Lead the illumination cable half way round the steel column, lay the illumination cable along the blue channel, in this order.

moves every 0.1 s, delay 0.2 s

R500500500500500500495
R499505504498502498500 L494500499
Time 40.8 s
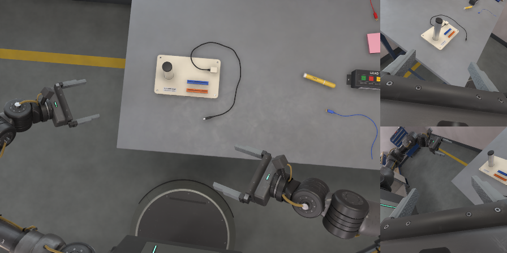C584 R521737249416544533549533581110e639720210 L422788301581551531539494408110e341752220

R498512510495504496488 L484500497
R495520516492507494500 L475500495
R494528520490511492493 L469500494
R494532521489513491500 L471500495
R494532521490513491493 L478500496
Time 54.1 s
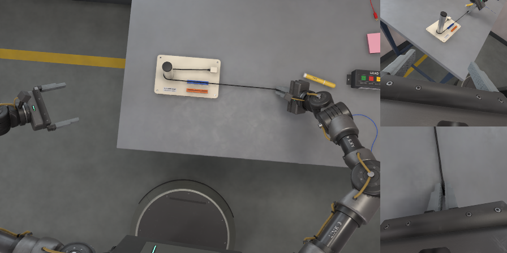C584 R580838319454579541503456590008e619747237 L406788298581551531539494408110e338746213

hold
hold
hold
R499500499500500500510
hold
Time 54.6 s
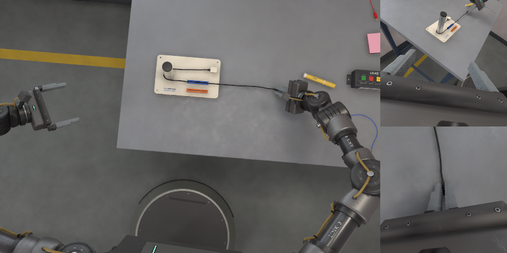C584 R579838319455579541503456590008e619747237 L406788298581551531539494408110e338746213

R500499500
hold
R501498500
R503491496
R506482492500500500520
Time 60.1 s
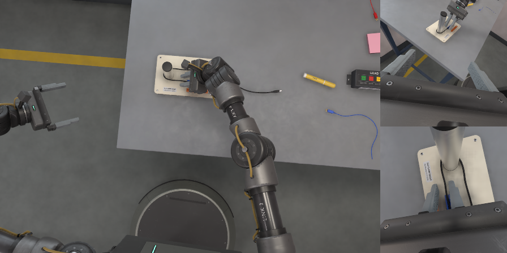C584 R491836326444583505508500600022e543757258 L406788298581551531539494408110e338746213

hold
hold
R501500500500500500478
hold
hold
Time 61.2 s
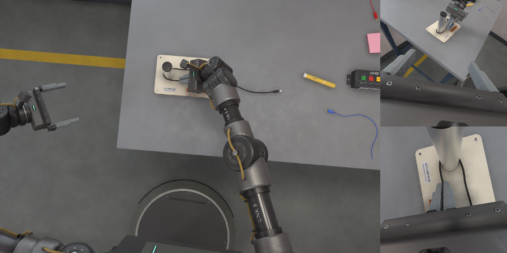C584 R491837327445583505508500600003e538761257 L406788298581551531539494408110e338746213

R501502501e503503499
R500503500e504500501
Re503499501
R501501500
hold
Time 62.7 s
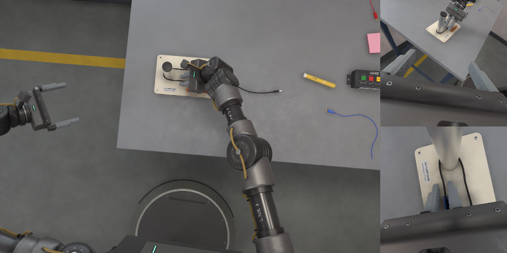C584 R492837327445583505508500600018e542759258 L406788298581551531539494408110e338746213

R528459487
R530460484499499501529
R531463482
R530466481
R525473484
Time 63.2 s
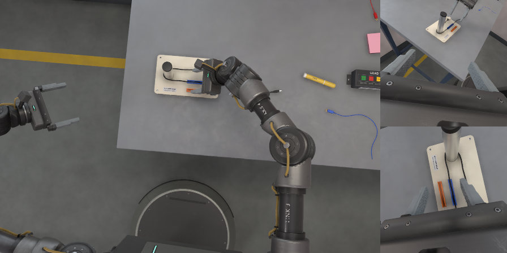C584 R504818321444583505508499600073e568738260 L406788298581551531539494408110e338746213

R519480488
R510491493
R503498498
hold
hold
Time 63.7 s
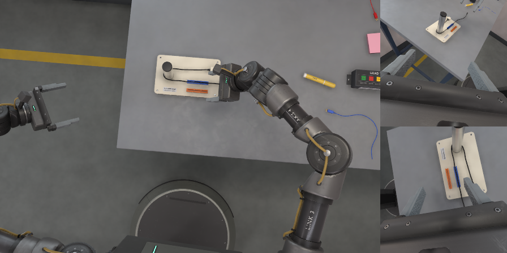C584 R515805314444583505508500600080e585727256 L406788298581551531539494408110e338746213

hold
hold
hold
hold
hold
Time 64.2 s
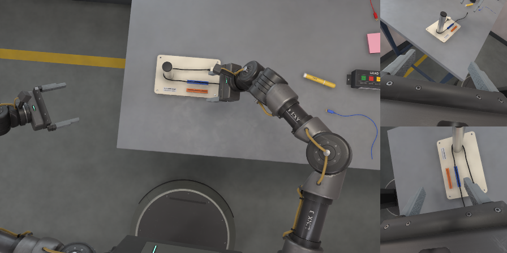C584 R515806314444583504508500600080e584727256 L406788298581551531539494408110e338746213

hold
hold
hold
hold
hold
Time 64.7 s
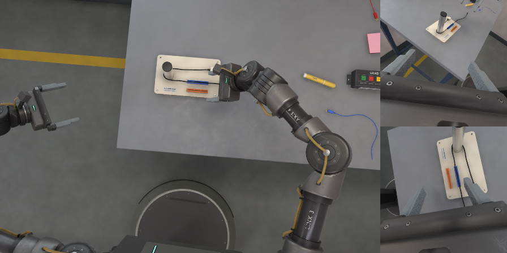C584 R515806314444583504508500600080e584727256 L406788298581551531539494408110e338746213

done
